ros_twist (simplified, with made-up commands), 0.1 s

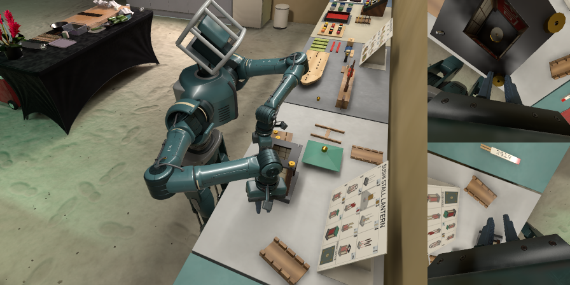R 399 -388 320, 0 1 -100, -86 -51 0, 21. L 303 -63 237, 1 0 -100, 45 -89 0, 24. Base. Camera 502 -935 1086, -33 67 -66, 91 41 -4

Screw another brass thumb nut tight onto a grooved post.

right_twist: {linear: {x: 0.000, y: 0.000, z: 0.000}, angular: {x: 0.00, y: 0.00, z: 0.00}}
right_gripper: {position: 0.021}
left_twist: {linear: {x: 0.000, y: 0.000, z: 0.000}, angular: {x: 0.00, y: 0.00, z: -2.13}}
left_gripper: {position: 0.000}
cmd_vel: {linear: {x: 0.000, y: 0.000}, angular: {z: 0.00}}
